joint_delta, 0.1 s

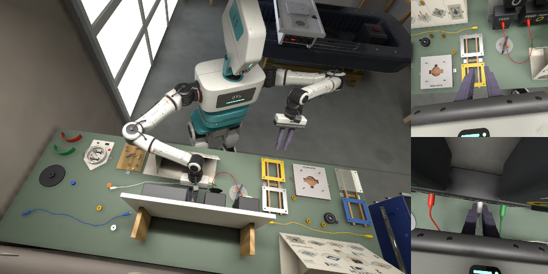R joints 87 64 -97 116 -116 78 81, 478 -324 73, 32 -15 -94, -43 -90 0, 13. L joints 115 49 -87 125 -84 83 56, 423 137 279, 40 -17 -90, -38 -92 1, 25. Torso joints 402. Base. Camera 738 -411 1112, -48 22 -85, 33 94 6

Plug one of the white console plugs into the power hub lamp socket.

R495498497482465484501487 L498494498492498499497500 B500500500
